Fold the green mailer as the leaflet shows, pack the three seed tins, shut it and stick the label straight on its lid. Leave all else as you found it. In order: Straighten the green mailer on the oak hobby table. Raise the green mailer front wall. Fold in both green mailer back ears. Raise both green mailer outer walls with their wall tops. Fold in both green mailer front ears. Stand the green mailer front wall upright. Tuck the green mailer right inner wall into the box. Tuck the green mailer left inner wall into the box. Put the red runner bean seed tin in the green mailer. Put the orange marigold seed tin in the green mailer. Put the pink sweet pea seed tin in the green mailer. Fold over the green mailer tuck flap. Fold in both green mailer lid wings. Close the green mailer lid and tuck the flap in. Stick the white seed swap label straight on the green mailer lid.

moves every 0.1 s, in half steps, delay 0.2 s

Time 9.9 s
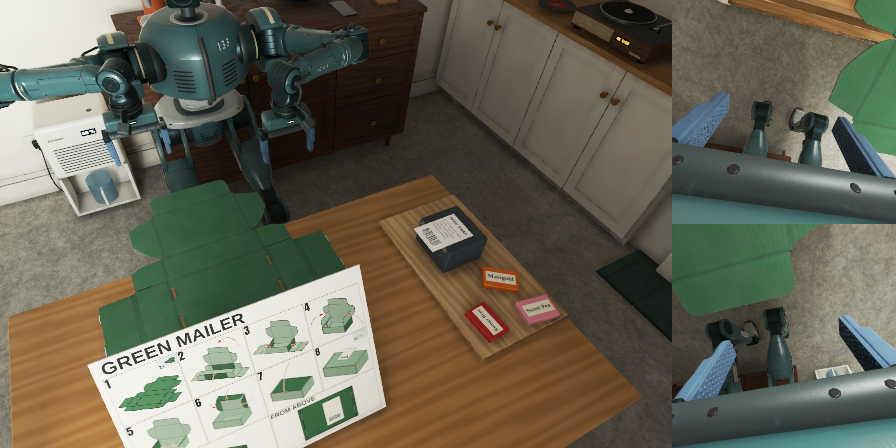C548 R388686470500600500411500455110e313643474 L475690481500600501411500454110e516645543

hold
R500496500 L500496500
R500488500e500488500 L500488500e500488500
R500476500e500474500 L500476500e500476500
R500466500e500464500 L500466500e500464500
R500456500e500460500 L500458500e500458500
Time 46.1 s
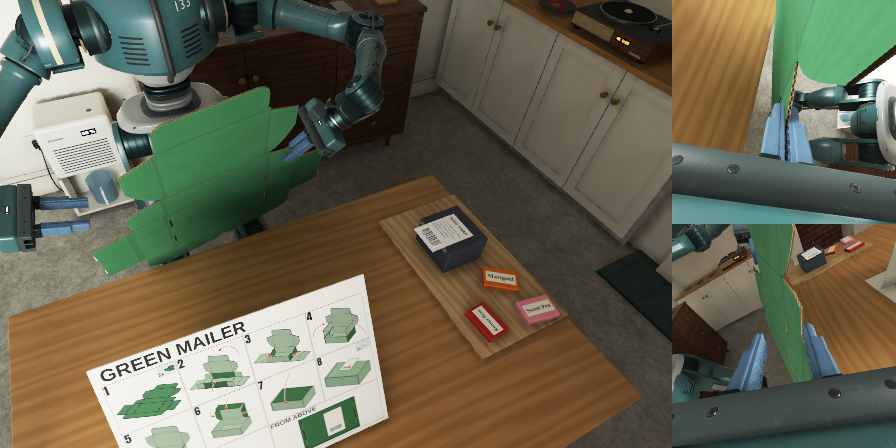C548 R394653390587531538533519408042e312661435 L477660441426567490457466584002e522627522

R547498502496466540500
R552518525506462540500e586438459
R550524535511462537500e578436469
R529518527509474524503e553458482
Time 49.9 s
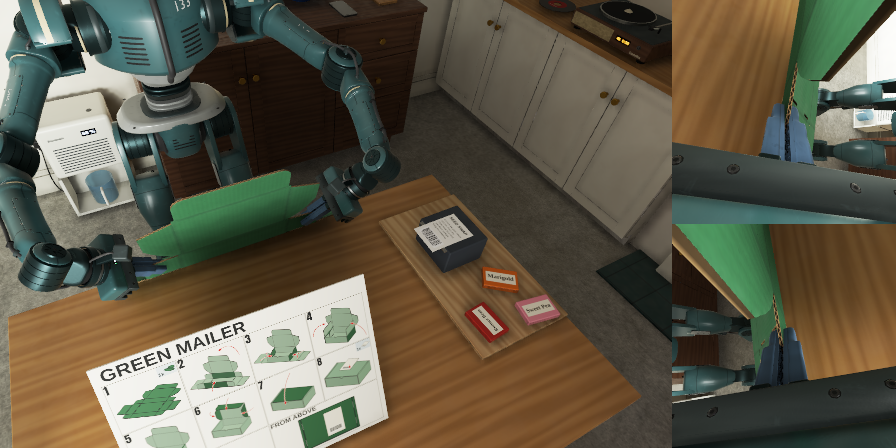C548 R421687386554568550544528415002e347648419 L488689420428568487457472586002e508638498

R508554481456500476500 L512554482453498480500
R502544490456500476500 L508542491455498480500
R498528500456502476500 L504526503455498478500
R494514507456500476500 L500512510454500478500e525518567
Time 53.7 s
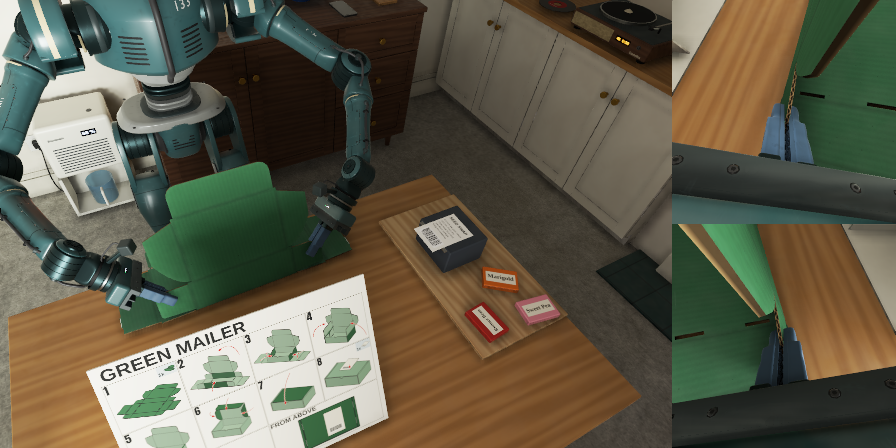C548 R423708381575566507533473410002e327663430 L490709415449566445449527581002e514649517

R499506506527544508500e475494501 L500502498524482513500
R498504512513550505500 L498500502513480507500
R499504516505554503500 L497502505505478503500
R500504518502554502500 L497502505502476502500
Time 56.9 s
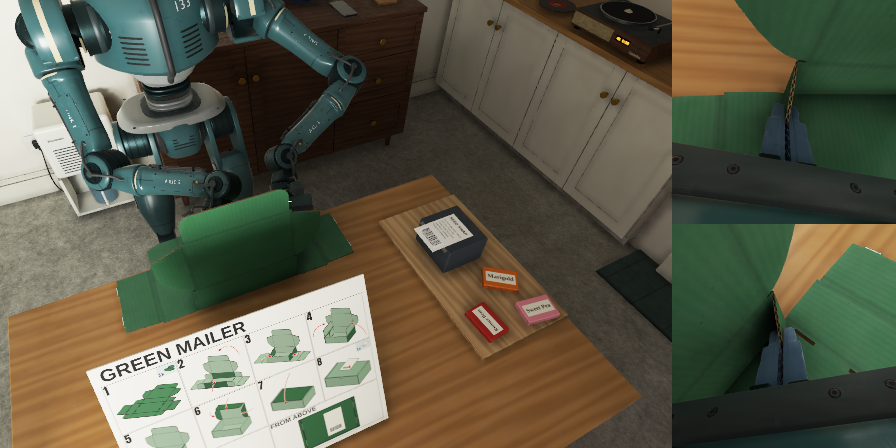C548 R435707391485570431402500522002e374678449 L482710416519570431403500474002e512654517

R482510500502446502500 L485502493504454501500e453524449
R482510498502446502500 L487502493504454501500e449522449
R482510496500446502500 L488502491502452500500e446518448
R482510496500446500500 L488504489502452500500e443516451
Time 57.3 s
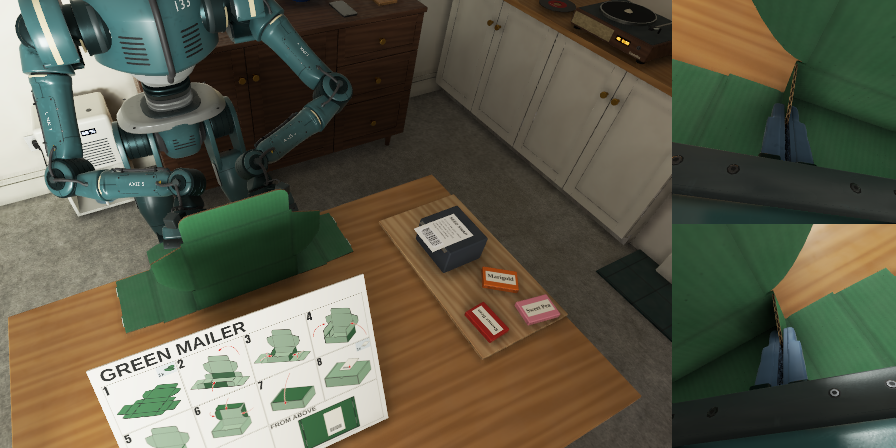C548 R431707391513571430402500482002e354681445 L478710415542570442419500442002e503660507

R483510494502452500500 L490504488504452503500e439510448
R487508495502462502500 L490504488504452503500e435506450
R490508498502474502500 L493504486504450503500e431500451
R494508499500486502500 L493504486502448502500e425494450
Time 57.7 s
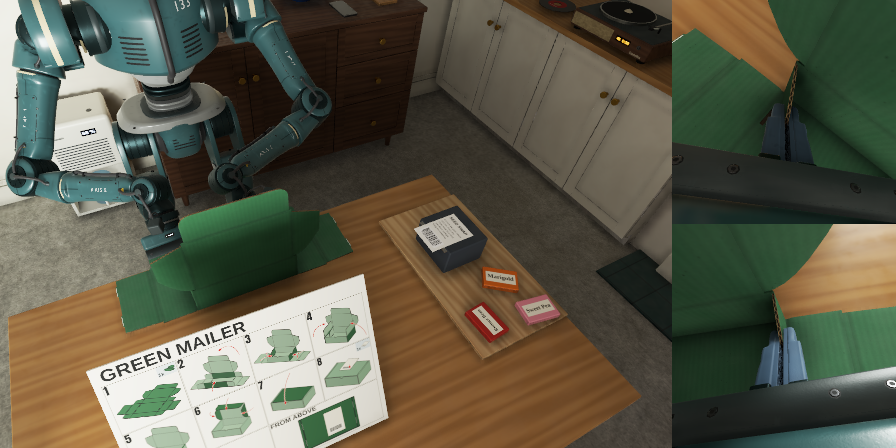C548 R428707390538570440415500447002e336678441 L476710413560570461445500417002e490664495

R496510499500492500500 L495504487502448502500
R496508499502492500500 L497504487504452503500
L500504492504470503500
L500504498
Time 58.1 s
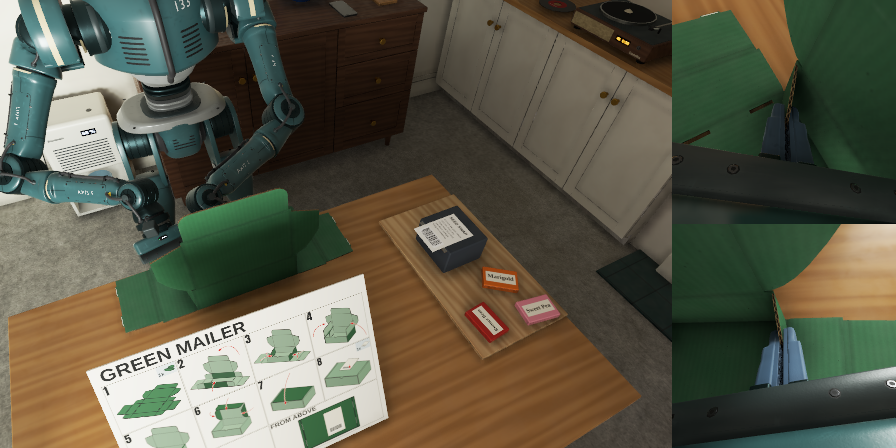C548 R427707389544570444421500438002e331676439 L475709409570570486481500402002e473662484

L502504500502498502500
L502504502504502503500
R496508507505500503500 L501502513507522506500
R493506513511498506500 L499502524512542509500
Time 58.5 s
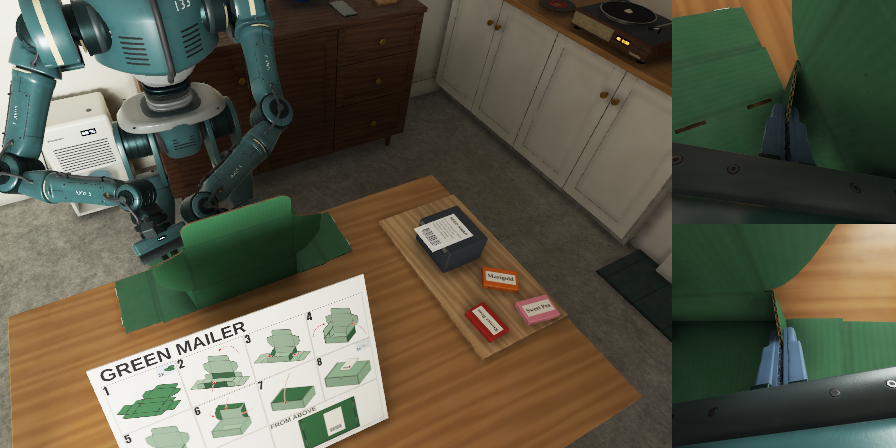C548 R427707389545570445422500437002e330675439 L474709409571570492489500401002e467660480

R490504518514498509500 L501500533514552511500
R490504518515498507500 L501500533514556513500e590506558
R490504518513498507500 L504498531514556513500e586496557
R490504518512498509500 L504498529513554515500e579490560
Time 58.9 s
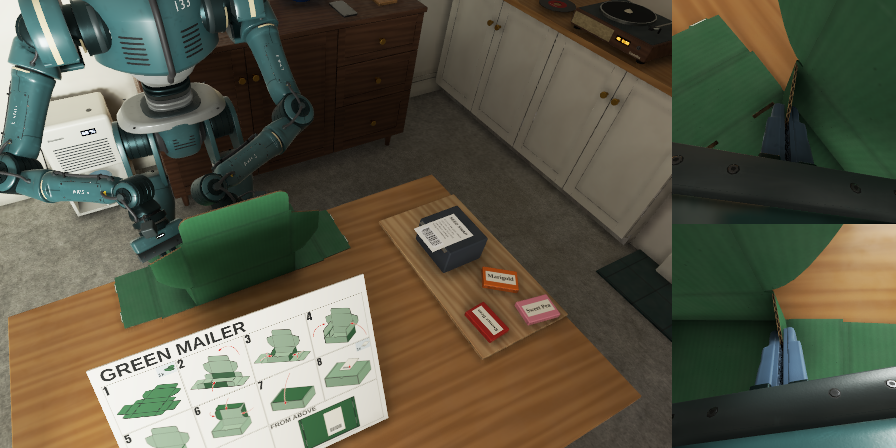C548 R426707391543576450423502437002e330674438 L474709414563574476459505409002e479664488

R490504518512498509500 L506498528513554517500e573488562
R490504516513498507500 L506498528511554517500e568484563
R490504516513498507500 L506500528510554519500e564480565
R490504516512498509500 L507500526510552519500e559476561
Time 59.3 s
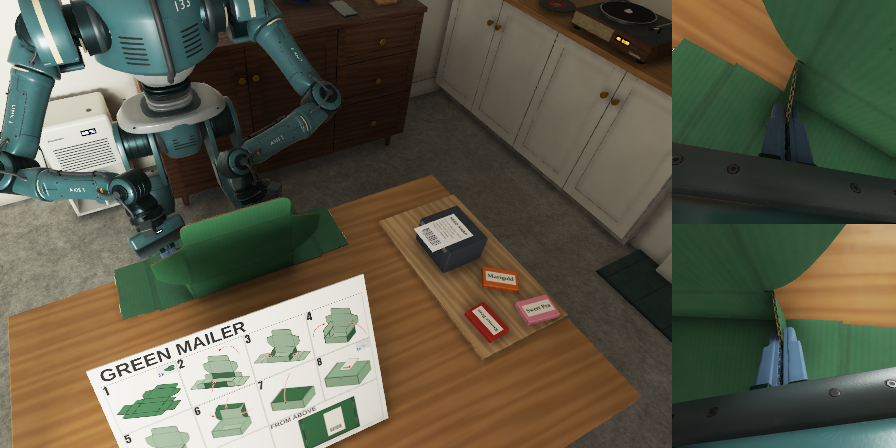C548 R424706395540582459424505436002e330672436 L475708420541582460425505434002e496662500

R492504517512500509500 L509500524510552520500e553472560
R492504517512500509500 L508502520508550520500e542474554
L505502513505530513500e524484534
R497506505504498503500 L501504506503510505500e510494512
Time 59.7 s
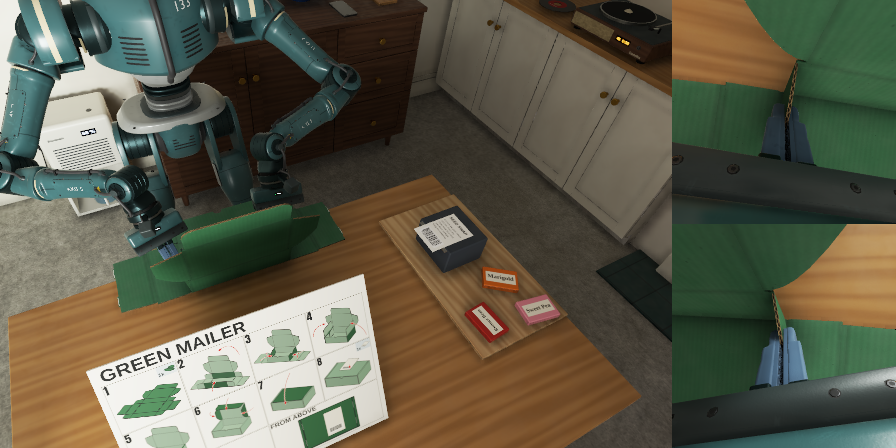C548 R423705398536587467424507436002e331671435 L477707425512588453405496468002e508657513

hold
hold
R499508504502498502534 L500504502502500502534
hold
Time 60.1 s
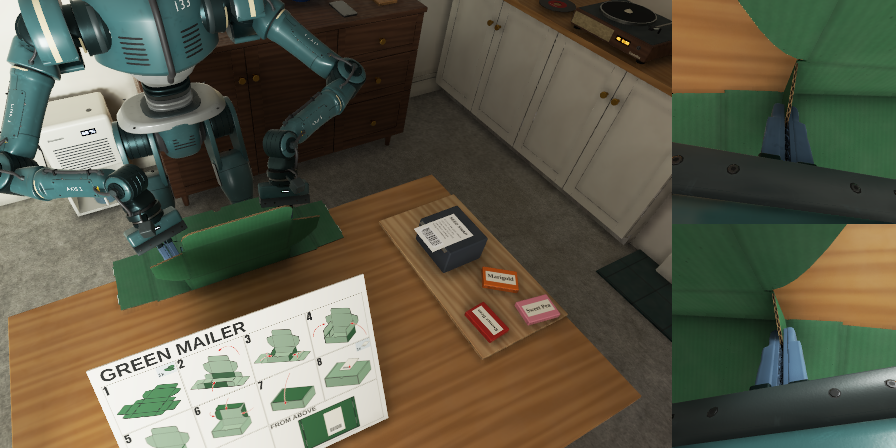C548 R422705398536588469424508436002e331671434 L477707426505588453403493476002e511655517

hold
hold
R500498500
hold
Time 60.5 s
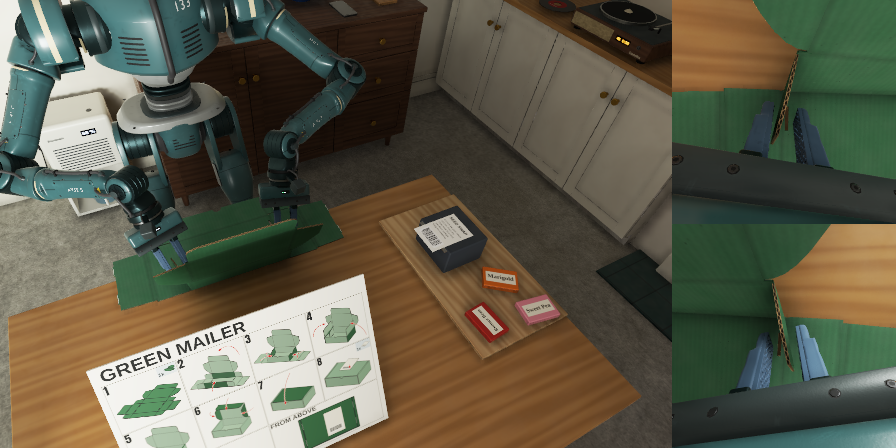C548 R422706399535589469424508435031e331671435 L477708426504588454403492476027e511655517

R498494502 L500494502
R485464513 L498464520
R470434526501502496500 L498434540497500504500
R453436537508506483500 L502436560490496516500
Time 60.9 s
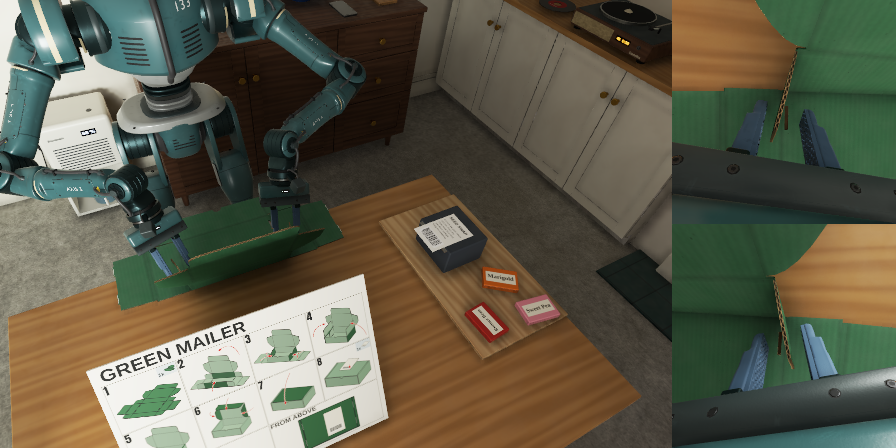C548 R421705399535589470424508435036e331671434 L477706427504589454403492476036e511655517

R442460543514510470500 L508460569484492529500
R438488542519514457500 L514490570479488541500
R437510538523516450500 L517510567476486548500
R438518534523518448500 L519520563473486552500
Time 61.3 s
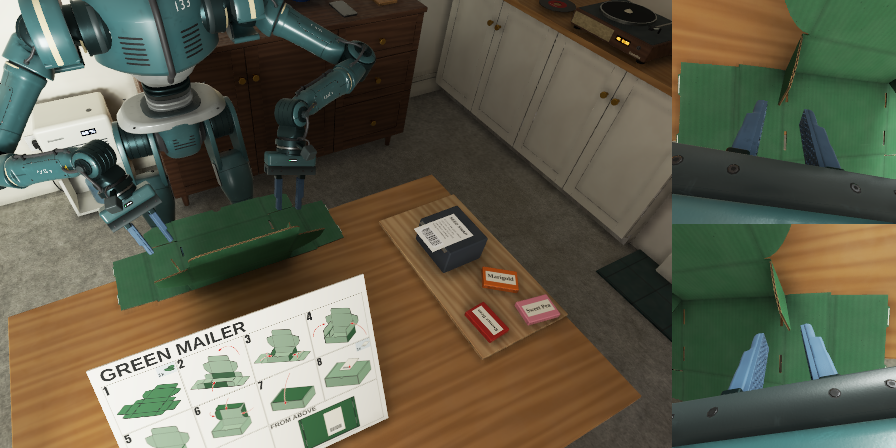C548 R411693407548584473423524441036e318668437 L478695440493584446407476474036e518651531

R441516529523518450500 L520518561474486548500
R457512520516512464500 L515512544480490535500
R475508511508506479500 L509508524488494520500
R486508507507504485500 L505508515491496512500
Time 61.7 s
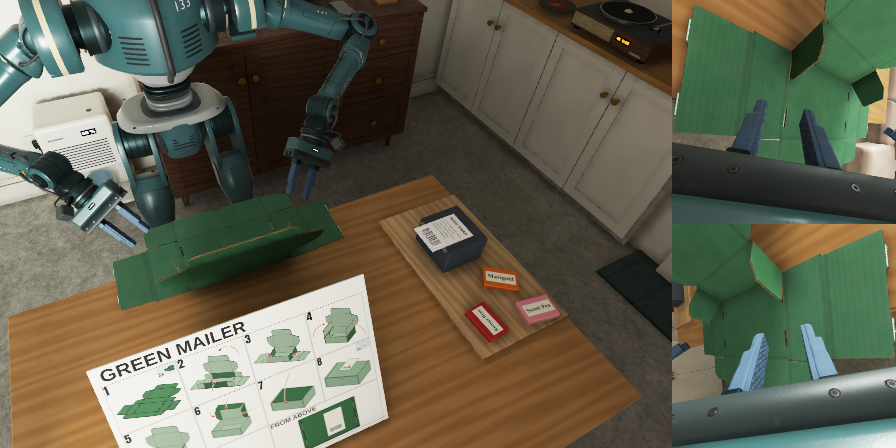C548 R398697414572566478432560457036e291661455 L482698454473567430425440472036e520643558

R484508507507504487500 L503506515493498513500
R484506509504504489500 L503506517493498513500
R484506507504504489500 L505506517493498513500
R484506507505504487500 L503506517493498513500
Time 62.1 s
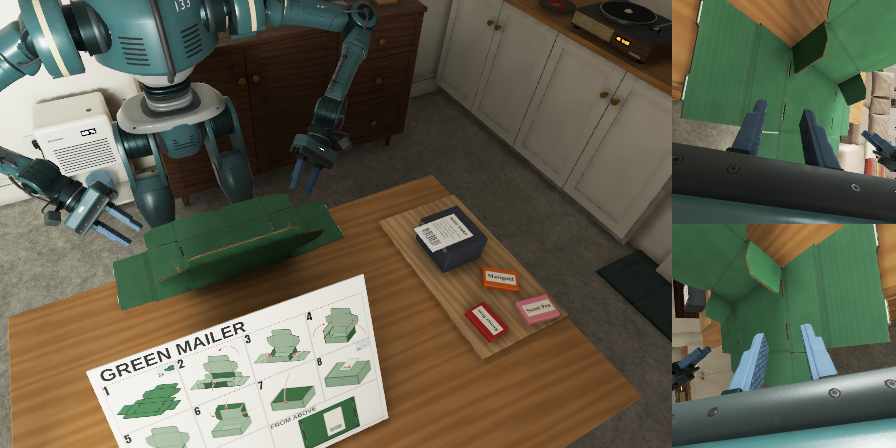C548 R394698416579558478438569462036e284655459 L483700457468559426433430474036e520639565

R484506507507506487500 L505506515493496513500
R484506509507504487500 L503508517495496513500
R484508509505504487500 L505508517493496513500
R482510508505506487500e490492516 L503508517493496513500e482524529
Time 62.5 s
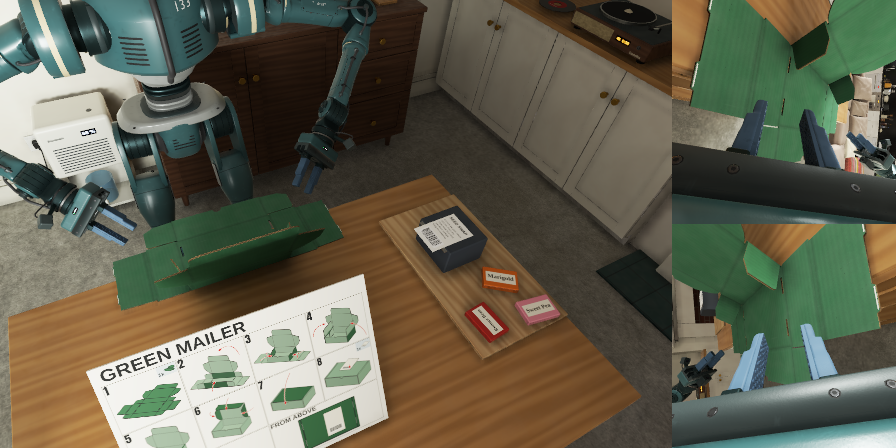C548 R391699418583551478444577468036e281650461 L484701461465552422441423476036e519637568

R484510507507506487500e493518535 L504508519491496512500e479524530
R484508507507504487500e495536552 L505506517491496512500e477528532
R484506509505504487500e499546565 L506508520493496513500
R482508508505504487500e502548570 L504508519493496513500
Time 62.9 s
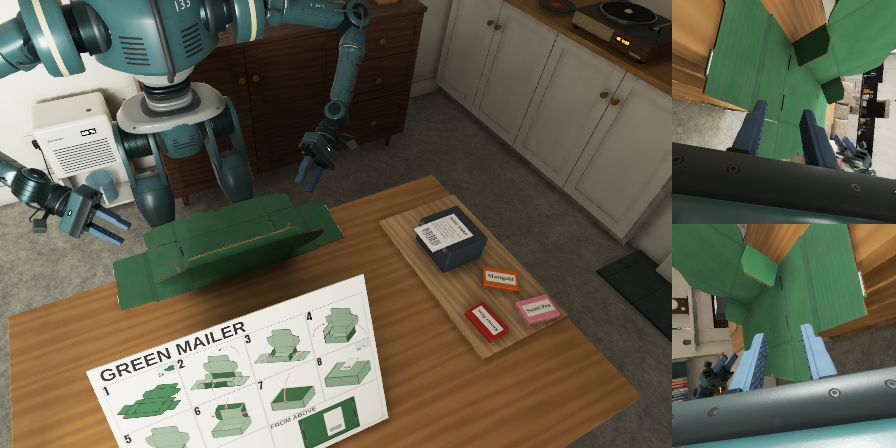C548 R387701420587544477451583473036e278648464 L485703465463544418449417478036e516641574

R480510510508504483500 L506510522491496514500
R466516515512508474500 L511516535486494526500
R449524520516512464500 L518524553480490535500e412576559
R456534517519516457500 L517534546477486540500e393598545
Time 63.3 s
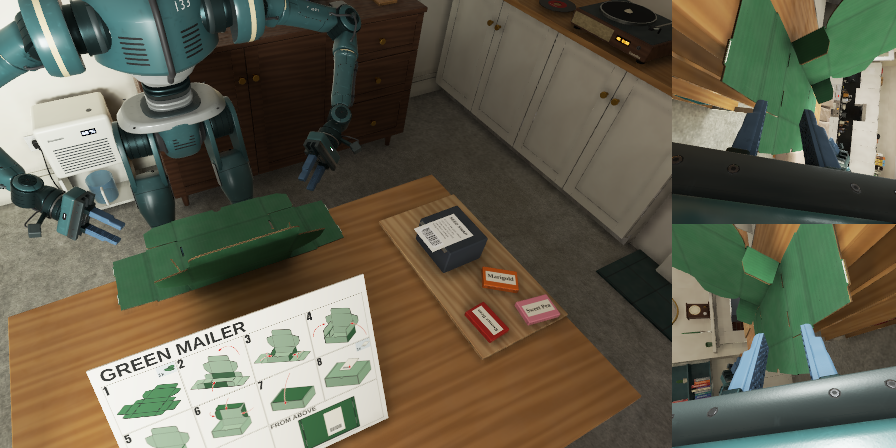C548 R382703422591534476461590479036e279658480 L486705469461535415460410482036e509648581

R480544506520516453500 L508546522476486544500e390610508
R520550490516514461500 L494552480480488539500e403612465
R559550480512508472500 L479550443486492528500e417604436
R559534480507504485500 L477534442493496515500e445572441
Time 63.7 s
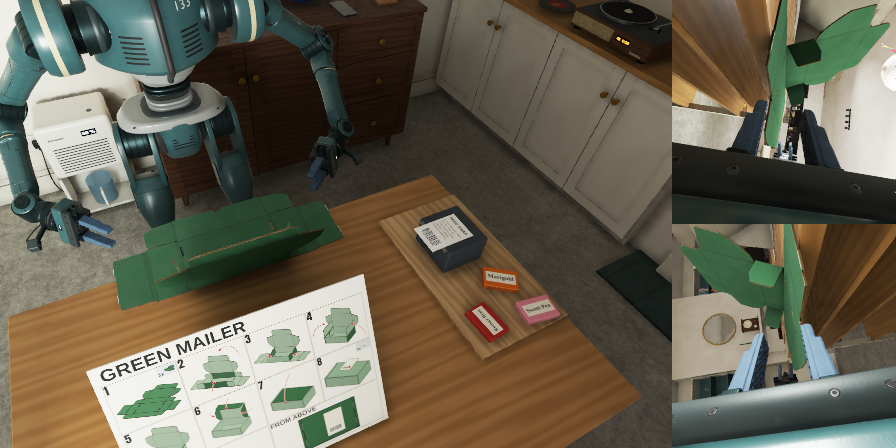C548 R375711424594508468490599496036e292675503 L489713477463508407490401495036e489668589

R529514490503502495500 L486514470
L497502495500500500500
L500500500
hold
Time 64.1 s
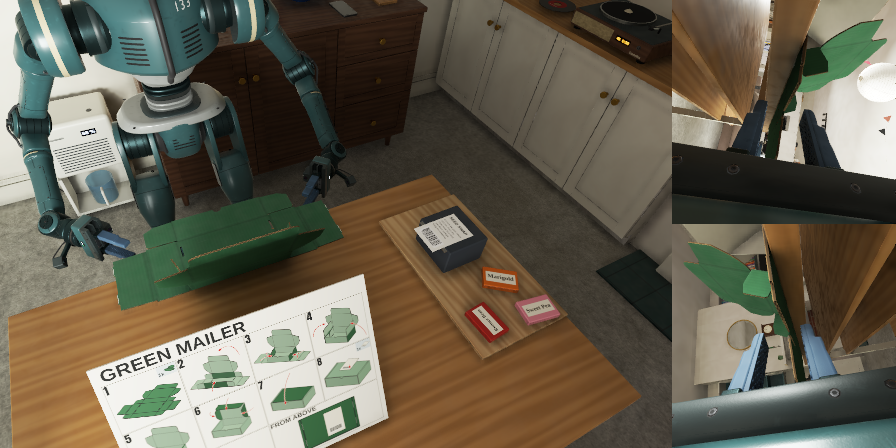C548 R385717421594499466501600500036e304685501 L485718468466500406500400500036e476683579

hold
R516502493 L493500484e490510488
R533504487 L487500467e483520476
R543504482 L485500456
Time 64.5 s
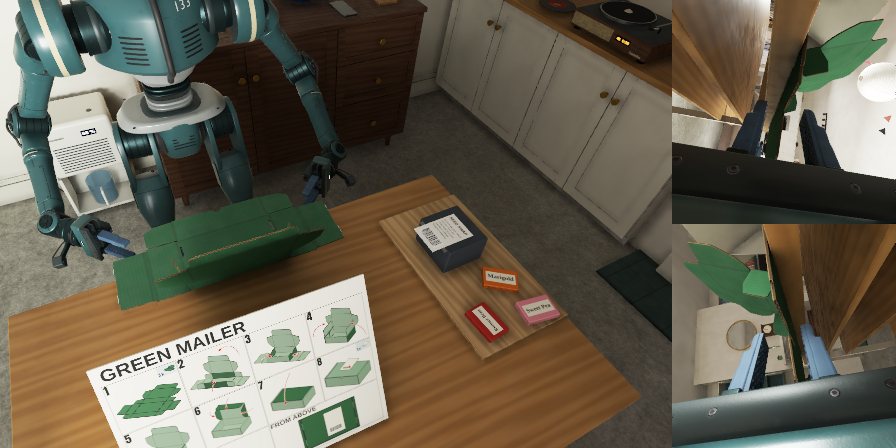C548 R385717421594500466500600500036e304685501 L485719467465500406500400500036e477683579

R542502484500500500488 L484500458500500500488
R542502484 L484500460
R538504485 L488500461
R522502490 L491500476
